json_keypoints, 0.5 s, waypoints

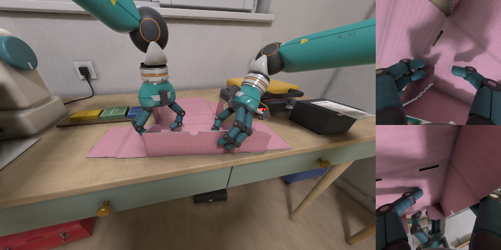R 453 -79 788, -37 54 -76, -93 -16 34, 61, tips 0 -38 140, 12 39 141, -12 40 141. L 488 73 780, 1 -1 -100, 56 -83 1, 46, tips 0 32 129, 12 -31 131, -12 -31 130. Base. Head 0 31. Camera 192 1 988, 85 0 -52, 0 -100 0
{"right": {"points": [497.5, -143.7, 878.6, 490.1, -72.6, 774.1, 415.4, -85.9, 801.5], "thumb": [0.0, -38.4, 139.7], "index": [11.5, 38.7, 141.2], "middle": [-11.5, 40.3, 141.0]}, "left": {"points": [486.6, 73.7, 900.2, 506.4, 45.5, 780.6, 469.5, 100.1, 779.8], "thumb": [0.0, 32.3, 129.4], "index": [11.5, -30.8, 130.9], "middle": [-11.5, -30.6, 130.4]}, "base": [0.0, 0.0, 0.000], "head": [0.002, 0.548]}

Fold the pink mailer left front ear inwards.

{"right": {"points": [494.5, -145.2, 864.4, 483.5, -76.6, 758.1, 407.9, -89.7, 790.0], "thumb": [0.0, -41.0, 141.8], "index": [11.5, 38.2, 141.1], "middle": [-11.5, 38.9, 140.8]}, "left": {"points": [450.7, 30.0, 901.8, 458.4, -3.2, 782.2, 444.9, 61.1, 781.5], "thumb": [0.0, 32.4, 129.4], "index": [11.5, -31.1, 131.0], "middle": [-11.5, -29.4, 130.0]}, "base": [0.0, 0.1, 0.000]}
